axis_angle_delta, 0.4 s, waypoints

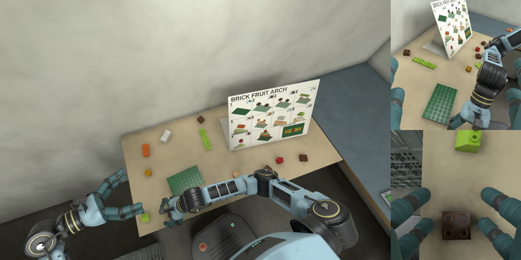R 368 158 812, 14 55 -82, 97 -24 0, 49, tips 19 -33 131, 19 33 131, -19 33 131, -19 -33 131. L 449 195 1114, 3 -96 -27, -98 -9 20, 112, tips 19 66 131, 19 -66 131, -19 -66 131, -19 66 131. Base. Camera 256 61 1708, 39 -22 -89, -54 -84 -3

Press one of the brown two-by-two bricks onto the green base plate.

right position: 0.0 0.0 -0.2; rotation: 0.37 -0.86 0.35 0.4; gripper: 2.2; thumb: 0.0 1.4 -0.2; index: 0.0 -1.7 -0.2; middle: 0.0 -1.7 -0.2; ring: 0.0 1.7 -0.2
left position: 0.0 0.0 0.0; rotation: 0.66 -0.75 -0.01 0.1
